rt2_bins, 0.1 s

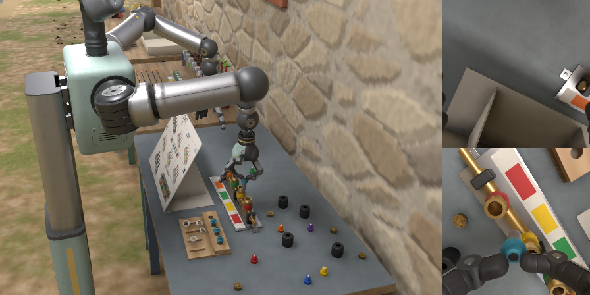R 502 -67 142, -3 1 -100, -82 57 3, 8, tips 0 -16 129, 23 79 145, 0 10 130, -23 79 145. L 520 339 201, 1 0 -100, 33 -94 0, 126, tips 0 76 145, 23 -74 147, 0 -74 147, -23 -74 147. Base. Camera -68 -1409 1006, 30 84 -45, 94 -34 0

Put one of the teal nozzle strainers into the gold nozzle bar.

0 131 139 129 128 128 128 255 128 128 128 128 128 128 128 128 128 128 128 128 128 128 128 128 128 128 0 128 128 128 128 128 128 128 128 128 128 128 128 128 128 128
